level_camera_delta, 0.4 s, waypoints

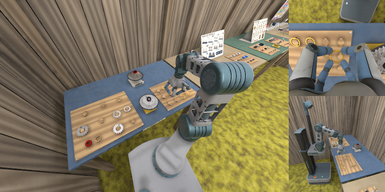R 216 557 506, 0 100 1, -96 0 27, 39, tips 0 -29 156, 29 0 156, 0 28 156, -28 0 157. Base. Camera 673, 0 76 65, 100 0 0

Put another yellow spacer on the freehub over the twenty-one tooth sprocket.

R363470462499500500496t500501500i497500499m500498499r503500499 B500500500
